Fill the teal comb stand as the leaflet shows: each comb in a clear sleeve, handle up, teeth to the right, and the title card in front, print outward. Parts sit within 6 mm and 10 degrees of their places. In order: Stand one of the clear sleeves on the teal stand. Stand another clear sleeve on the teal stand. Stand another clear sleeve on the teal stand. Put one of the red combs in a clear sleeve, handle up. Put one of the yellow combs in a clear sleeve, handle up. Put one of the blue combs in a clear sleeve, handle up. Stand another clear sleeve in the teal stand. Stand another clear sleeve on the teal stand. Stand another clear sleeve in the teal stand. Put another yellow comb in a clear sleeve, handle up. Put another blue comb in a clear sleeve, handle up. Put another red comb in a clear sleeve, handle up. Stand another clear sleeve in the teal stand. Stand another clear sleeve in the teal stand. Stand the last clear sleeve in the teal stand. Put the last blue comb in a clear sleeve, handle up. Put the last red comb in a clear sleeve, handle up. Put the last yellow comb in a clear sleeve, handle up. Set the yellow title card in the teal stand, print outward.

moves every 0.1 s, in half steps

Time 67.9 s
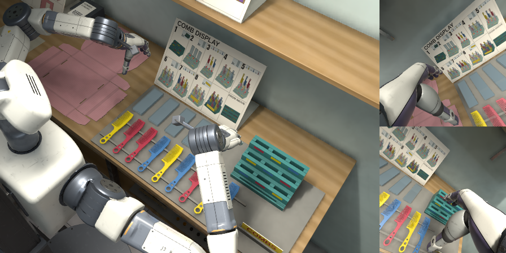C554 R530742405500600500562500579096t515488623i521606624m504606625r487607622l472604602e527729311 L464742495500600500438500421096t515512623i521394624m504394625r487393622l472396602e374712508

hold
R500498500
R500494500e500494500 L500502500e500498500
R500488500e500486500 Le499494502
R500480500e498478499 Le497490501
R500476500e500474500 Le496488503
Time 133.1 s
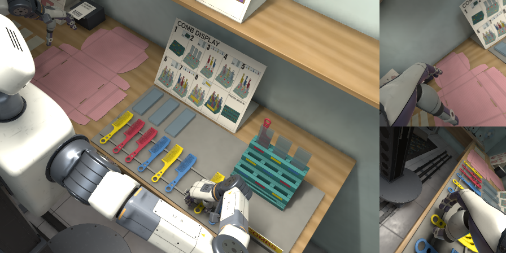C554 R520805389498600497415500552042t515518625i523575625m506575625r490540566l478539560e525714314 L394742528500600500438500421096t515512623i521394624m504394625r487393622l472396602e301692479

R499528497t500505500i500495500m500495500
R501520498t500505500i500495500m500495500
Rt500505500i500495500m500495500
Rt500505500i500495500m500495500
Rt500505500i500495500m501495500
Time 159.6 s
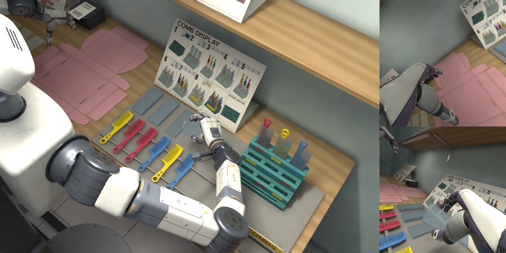C554 R518779452454567559508438578047t516513624i523574625m506574625r490541557l478541552e528728334 L394742528500600500438500421096t515512623i521394624m504394625r487393622l472396602e301692479

R595452417529562559500r500502499l500501499
R596456420530562557500
R594462428529564556500e449520427
R592468434529566556500
R589472441529566556500
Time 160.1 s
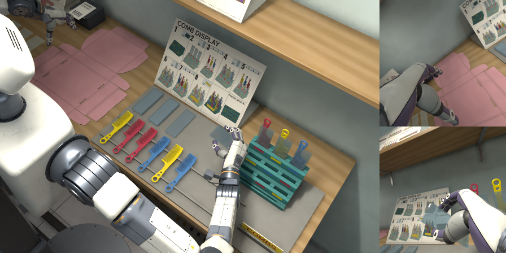C554 R541767435471530591571443541047t515513624i523574625m506574625r490543556l478542551e516733313 L394742528500600500438500421096t515512623i521394624m504394625r487393622l472396602e301692479

R585480448529566556500
R580484457528566554500
R567492468525562550500e390610511
R558496477524556545500e401602533
R550502488525554543500e429580551
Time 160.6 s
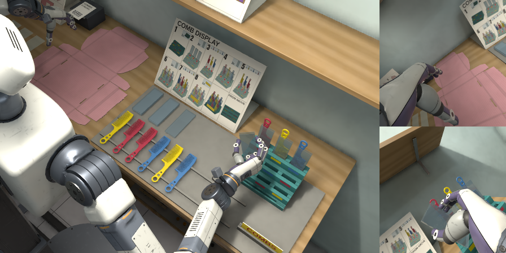C554 R561762426514505599596477488047t515513624i523574625m506574625r490543556l478542551e494753311 L394742528500600500438500421096t515512623i521394624m504394625r487393622l472396602e301692479

R547506498525556543500e460562562
R537514507524556545500
R528518515521550541500
R519518519516542534500
R513514518514532525500
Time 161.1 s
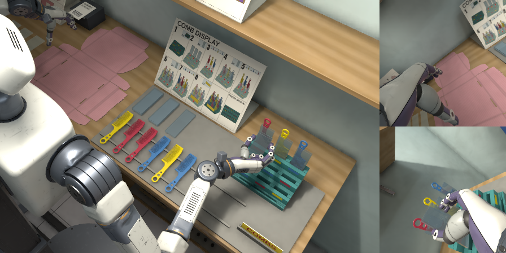C554 R571764427553499585584514448047t515513624i523574625m506574625r490543556l478542551e487766328 L394742528500600500438500421096t515512623i521394624m504394625r487393622l472396602e301692479

R507510513509522516500
R504506509506514510500
hold
hold
hold
hold
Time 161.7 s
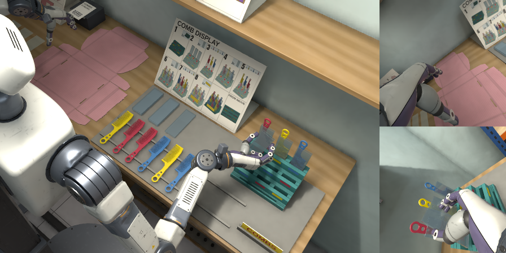C554 R572765429562500578576523440047t515513624i523574625m506574625r490543556l478542551e485769336 L394742528500600500438500421096t515512623i521394624m504394625r487393622l472396602e301692479

R501504498
R502508496
R502512496498500499500
R504512497
R504512497
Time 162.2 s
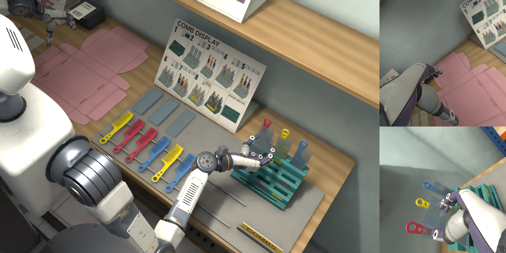C554 R573768428562500579577522440047t515513624i523574625m506574625r490543556l478542551e485769335 L394742528500600500438500421096t515512623i521394624m504394625r487393622l472396602e301692479

R505510496
R506510494
R507510495
R507508495
R507508495
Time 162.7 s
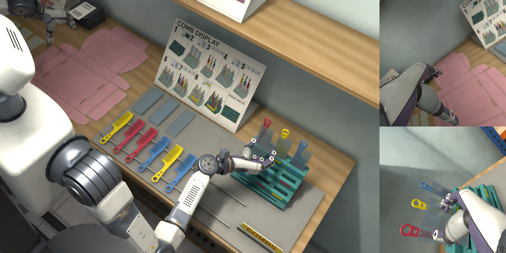C554 R575770427562500579577522440047t515513624i523574625m506574625r490543556l478542551e485769335 L394742528500600500438500421096t515512623i521394624m504394625r487393622l472396602e301692479

R505508496498500499500
R500510500496500495500
R496510503494500494500
R493510505495500493500
R493508505495500493500
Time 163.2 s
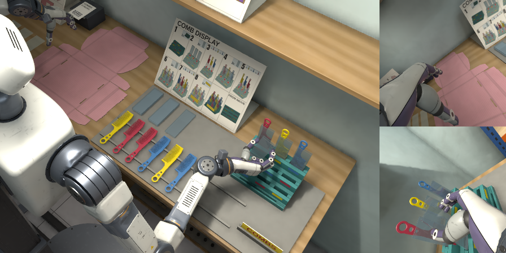C554 R574772427562500579577517439047t517513624i523574625m506574625r490543556l478542551e484769335 L394742528500600500438500421096t515512623i521394624m504394625r487393622l472396602e301692479

R492508507495500493500
R492508507493500492500
R492508507493500492500
R493508505495500493500
R494508506495500493500
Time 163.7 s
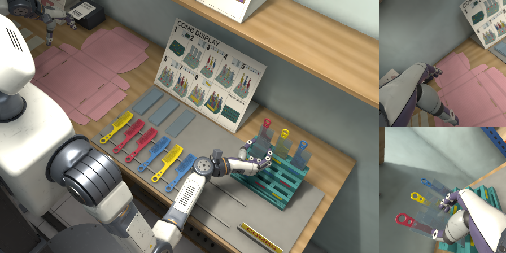C554 R572774429562500579578509438047t516513624i523574625m506574625r490543556l478542551e483770336 L394742528500600500438500421096t515512623i521394624m504394625r487393622l472396602e301692479

R494510506495500493500
R493510505494500494500t499514499i500493499
R493510505494500494500
R493510505495500493500
R493510505495500493500
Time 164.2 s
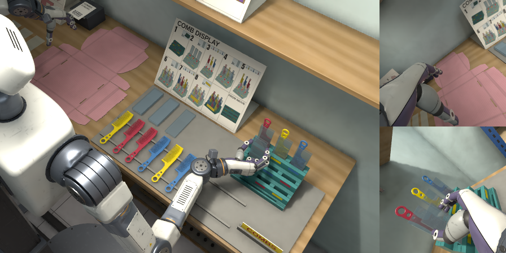C554 R570776430562500579578501438047t515512625i524574625m507574625r490543556l478542551e482770338 L394742528500600500438500421096t515512623i521394624m504394625r487393622l472396602e301692479

R495510504
R499512502
R500512500
R500512500
R500510500
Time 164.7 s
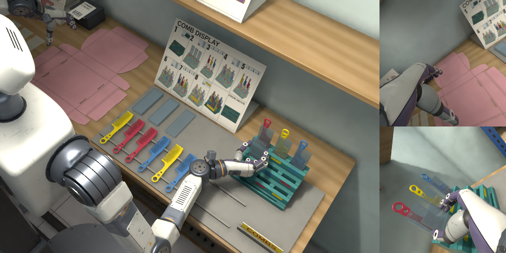C554 R570779430562500578578500438047t515512625i524574625m507574625r490543556l478542551e482771338 L394742528500600500438500421096t515512623i521394624m504394625r487393622l472396602e301692479

hold
Rt501515499
R500500500
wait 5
R500502500t500508499i499496499m500496499
R498502499t500501500i500499500m500499500
R496502498t500498500i500502500m500502500
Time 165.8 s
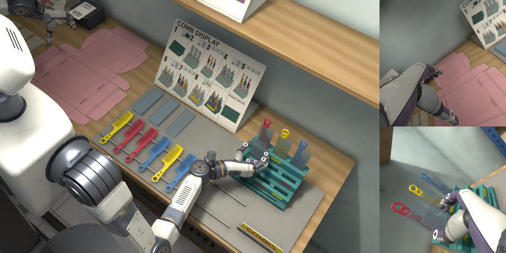C554 R570779430562501578578500438048t516512625i524574625m507574625r490543556l478542551e482771338 L394742528500600500438500421096t515512623i521394624m504394625r487393622l472396602e301692479

R494500494t500496500i500504500m500504500
R488498484t500492500i500512500m500511500r500499502l500499501
R482492474499500497500t499491500i500513500m500513500r500497503l500499502
R481488472495490493500t499497500i500509500m500509500r500498506l501498505
R483488473489478487500r500499504l501499503
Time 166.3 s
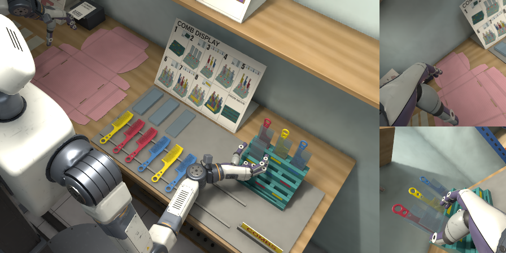C554 R567778426561501580580498439070t515503625i524588626m507588625r490540559l478541553e480770333 L394742528500600500438500421096t515512623i521394624m504394625r487393622l472396602e301692479

R481484472481462476500r500500503l501498505
R473482474476450469500m499500500r500500502l500499504
R462482482471440461500r500500502l500499504e572414400
R451486494467434460500r500500502e589398419
R442490507467430455500r500500502e597394446
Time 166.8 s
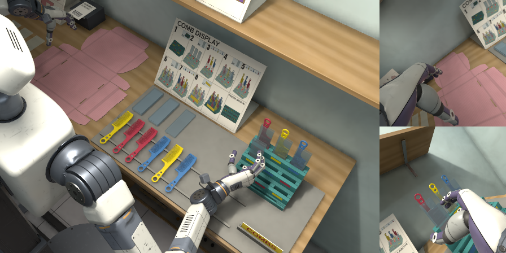C554 R558775422524508597592466480069t515505625i524589626m506588625r490540564l478539559e494754311 L394742527500600500438500421096t515512623i521394624m504394625r487393622l472396602e301692479

R437494520467430455500r500500502e596400477
R431496535470430454500e589414503
R426500549469430452500e582430524
R422506560470432450500e571448541
R419510570471432448500
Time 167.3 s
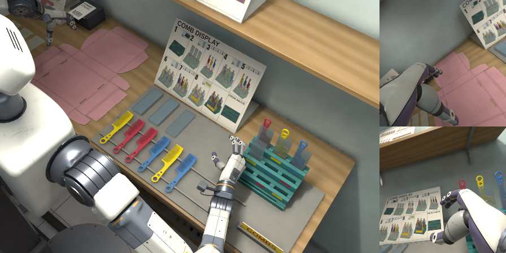C554 R538776431476535591565436542069t515505625i524589626m506588625r490540566l478539560e514735312 L394742528500600500438500421096t515512623i521394624m504394625r487393622l472396602e301692479

R416514580471432448500
R414518588471434448500
R414524597470434445500
R415530598470436445500
R419534599470438443500
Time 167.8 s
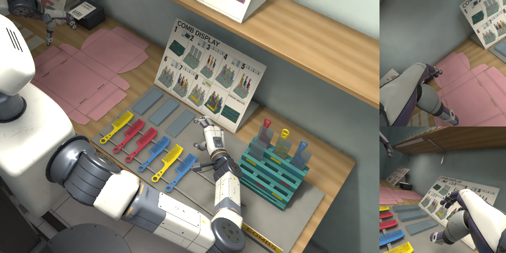C554 R517783450457569558501436577069t515505625i524589626m506588625r490540566l478539560e528729334 L394742528500600500438500421096t515512623i521394624m504394625r487393622l472396602e301692480

R422540599468438442500
R431548594466440441500
R439554588466442441500
R455554571469450444500
R469550554471456453500
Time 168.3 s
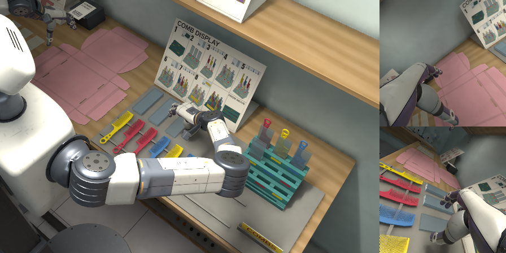C554 R501796470479596518439473575069t515505625i524589626m506588625r490540566l478539560e532715376 L394742528500600500438500421096t515512623i521394624m504394625r487393622l472396602e301692480

R484542534475466462500
R489534524481474472500
R494524515488482480500
R498514508492490489500
R498506504497496494500
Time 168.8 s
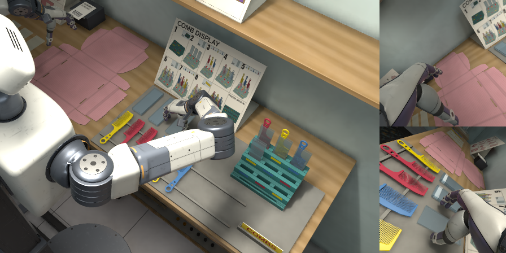C554 R500804476499600501422499562069t515505625i524589626m506588625r490540566l478539560e526710396 L394742528500600500438500421096t515512623i521394624m504394625r487393622l472396602e301692480

hold
hold
R500500500
hold
R501506498499500502500t500502500i500496500m500495500
R499514497499498502500
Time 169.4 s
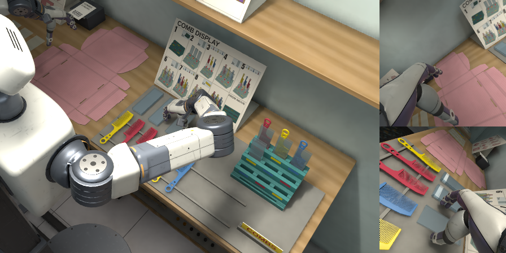C554 R500804476500600501422500562068t515505625i524588626m506587625r490540566l478539560e525710396 L394742528500600500438500421096t515512623i521394624m504394625r487393622l472396602e301692479

R500518496497498501500t500502500i500496500m500495500
R501516498t500503500i500496500m500495500
R500516500i500496500m500495500
R499518502i500495500m500495500
R500516500t500503500i500495500m500495500
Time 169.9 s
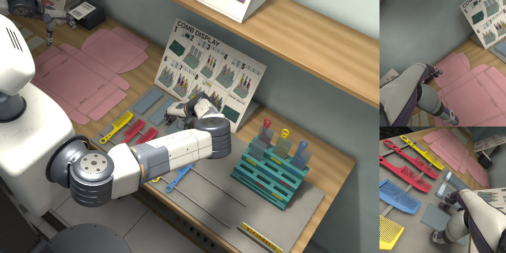C554 R500809475500600499421500561057t515508625i524581626m506579625r490540566l478539560e524714397 L394742528500600500438500421096t515512623i521394624m504394625r487393622l472396602e301692479

R500510500i500495500m500495500
Rt500503500i500495500m500495500
Rt500503500i500494500m500495500
Rt500499500i500494500m501500500
Ri500497500
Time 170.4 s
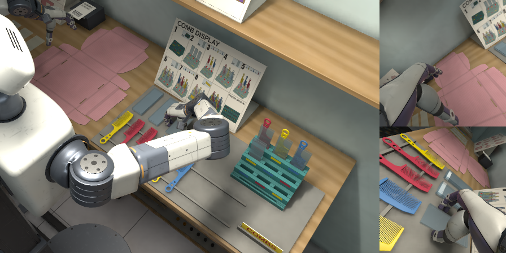C554 R500810475500600500421500561050t515509625i524574626m506574625r490540566l478539560e523715397 L394742528500600500438500421096t515512623i521394624m504394625r487393622l472396602e301692479

Rt500506499i499498499m500497499
Rt501512499i499496499m500495499r500500497l501500498
R501496498t501515498i499493498m499493498
R501486498500500500500t501513499i499493499r500500497l501501497
R500478496502504505500t500514499i499491499m500492498r500500497
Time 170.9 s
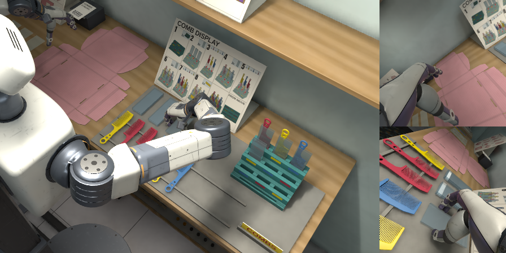C554 R500808475499600500421500562047t515512624i524573625m506574625r490540563l479539557e524714397 L394742528500600500438500421096t515512623i521394624m504394625r487393622l472396602e301692479

R499476490507512513500i499492499l501500497
R500472479513526523500r500500497l500500498
R506466464518538535500
R517456448521550545500r500501497l500500498
R532446433524556552500
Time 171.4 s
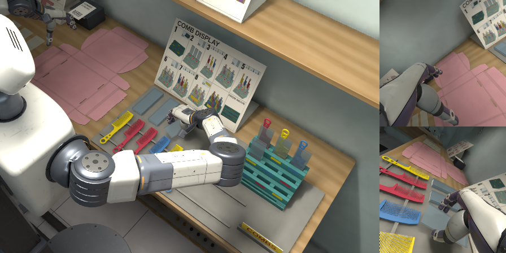C554 R500800468476596516445473579047t515511625i524573625m507573625r490541558l479540554e531716378 L394742528500600500438500421096t515512623i521394624m504394625r487393622l472396602e301692479

R547440421528562554500r500501498l500501498
R564438412528564554500
R575440407526564553500
R585442405525562550500r499501499l500501499
R590444405526560548500
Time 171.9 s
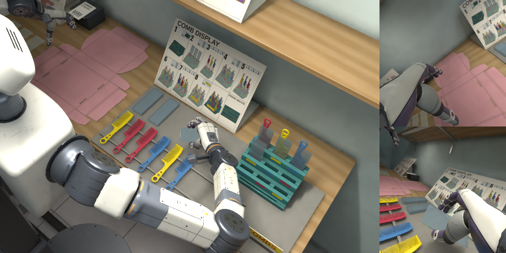C554 R516784448457573553508444583047t515511625i524573625m507573625r490542557l478541552e529726335 L394742528500600500438500421096t515512623i521394624m504394625r487393622l472396602e301692479

R595446408527560547500
R601448407529562547500
R604452408529564547500
R609454411531566548500
R612458415530566550500e456498438
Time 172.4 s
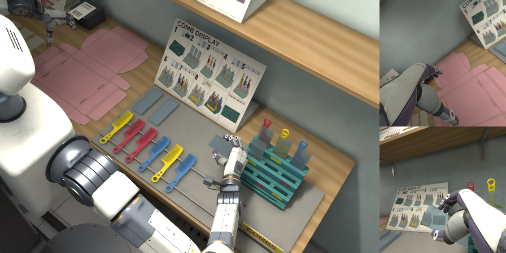C554 R542770427472541587567444548047t515511625i524573625m507573625r490542556l478541552e517726309 L394742528500600500438500421096t515512623i521394624m504394625r487393622l472396602e301692479

R613462422532566549500e458508452
R609468434532566549500
R605476445532568549500
R596484457532566547500
R586490467531564544500e434594517
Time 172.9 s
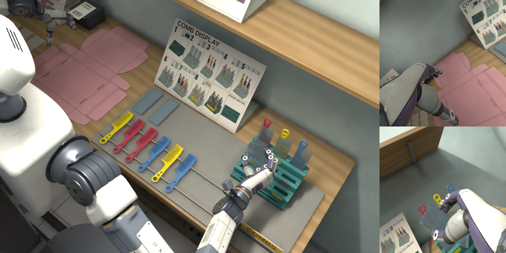C554 R568762414513512599596473491047t515511625i524573625m507573625r490542556l478541552e504735302 L394742528500600500438500421096t515512623i521394624m504394625r487393622l472396602e301692479

R576498482531560544500e457580538
R567506498529558543500e482566554
R555516512527554542500e495560568
R542520518525548538500e501554573
R531520523520540531500
